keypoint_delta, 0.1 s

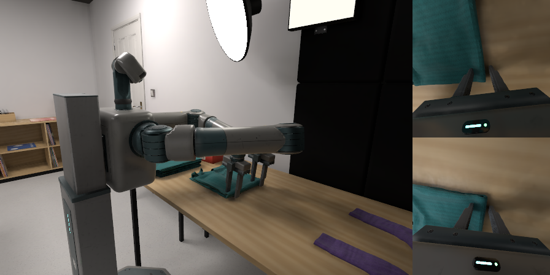R 264 487 1121, -8 99 9, 64 12 -76, 46. L 123 486 995, -8 99 9, 65 12 -75, 46. Base. Camera 512, 0 22 97, 100 0 0

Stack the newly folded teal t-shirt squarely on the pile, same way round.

R499504500 L499504500 B500500500
